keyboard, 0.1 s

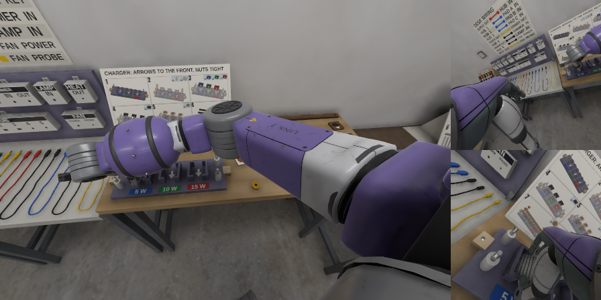R -274 471 309, 11 99 -1, -10 2 99, 28, tips 16 18 108, 17 77 108, 6 45 63, -10 43 55. L -389 126 -133, 0 100 0, 53 0 -85, 96, tips 15 12 123, 21 -106 124, 4 -106 125, -13 -107 122. Base. Head -32 49. Camera 503, 0 75 66, 100 0 0

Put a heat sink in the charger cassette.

R> a1 f3 i1 x15
